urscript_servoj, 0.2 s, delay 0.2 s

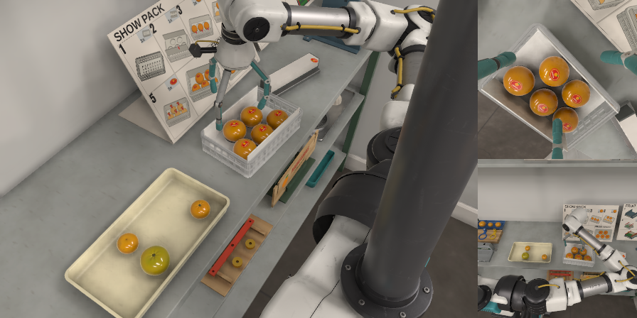R joints 81 75 -62 131 92 -102 130, 475 -346 953, 8 -2 -100, 26 -97 4, 124, tips 0 -67 199, 60 35 200, -60 35 200. Torso joints 284. Base. Camera 15 230 1628, 39 -52 -76, -79 -61 1
servoj([1.4161, 1.3036, -1.0820, 2.2912, 1.5993, -1.7771, 2.2758])
rq_move(74)
set_thumb([0.000, -0.067, 0.199])
set_index([0.060, 0.035, 0.200])
set_middle([-0.060, 0.035, 0.200])
set_torso([0.284])
set_base([0.000, 0.000, 0.0000])

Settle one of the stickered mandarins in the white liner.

servoj([1.4001, 1.3116, -1.0700, 2.2989, 1.5984, -1.7767, 1.8443])
rq_move(129)
set_thumb([0.000, -0.046, 0.199])
set_index([0.043, 0.025, 0.199])
set_middle([-0.043, 0.025, 0.199])
set_base([0.000, 0.000, -0.0001])
